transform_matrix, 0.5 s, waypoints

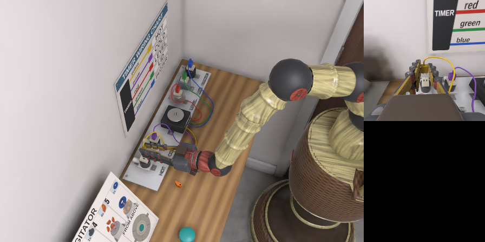R 735 229 140, 96 -10 -25, -10 -100 0, 21. Camera 416 908 1385, 15 -55 -82, -96 -27 0
matrix: 0.253 -0.099 0.962 0.735 -0.027 -0.995 -0.095 0.229 0.967 -0.002 -0.254 0.140; gripper: 0.021

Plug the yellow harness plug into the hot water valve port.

matrix: 0.257 -0.097 0.962 0.735 -0.029 -0.995 -0.092 0.228 0.966 -0.004 -0.258 0.129; gripper: 0.000
